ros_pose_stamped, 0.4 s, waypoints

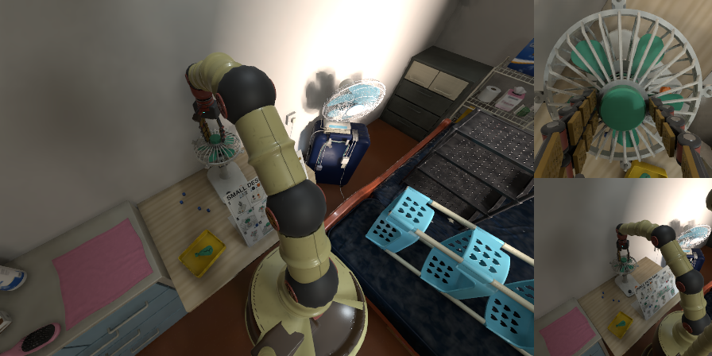R 714 -116 317, 0 0 -100, -80 -60 0, 61. Base. Camera 36 144 966, 44 -37 -82, -64 -77 0
pose: {position: {x: 0.7141, y: -0.1156, z: 0.3170}, orientation: {x: -0.896, y: 0.445, z: 0.000, w: 0.000}}
gripper: {position: 0.0608}
base: {forward: 0.0000, left: 0.0000, turn_left: 0.000}

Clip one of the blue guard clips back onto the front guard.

pose: {position: {x: 0.7145, y: -0.1121, z: 0.3362}, orientation: {x: -0.896, y: 0.444, z: -0.001, w: 0.000}}
gripper: {position: 0.0267}
base: {forward: 0.0001, left: 0.0000, turn_left: 0.000}
